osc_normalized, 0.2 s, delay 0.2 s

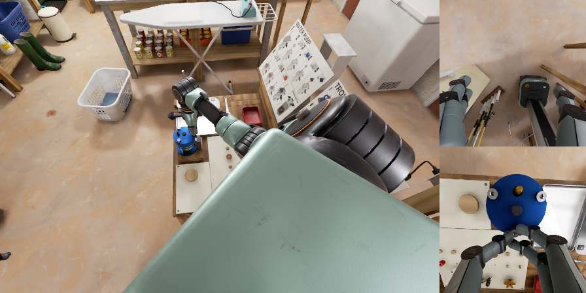R 527 -388 969, 0 0 -100, 79 -61 0, 0, tips 0 -7 144, 12 13 146, -12 -1 143. L 552 337 1086, 0 0 -100, 0 -100 0, 126, tips 0 75 145, 12 -74 147, -12 -74 147. Base. Head -50 57. Camera 100 -54 1674, 35 -42 -84, -76 -64 0

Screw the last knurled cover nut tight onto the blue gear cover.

[-0.002, 0.004, 0.000, 0.001, 0.003, -0.164, 1.00, 0.000, 0.000, 0.000, 0.000, 0.000, 0.000, 0.000, 0.000, 0.000, 0.000, 0.000, 0.000, 0.000, 0.000, 0.000, -1.00, 0.000, 0.000, 0.000, 0.000, 0.000, 0.000, 0.000, 0.000, 0.000, 0.000, 0.000, 0.000, 0.000, 0.000]
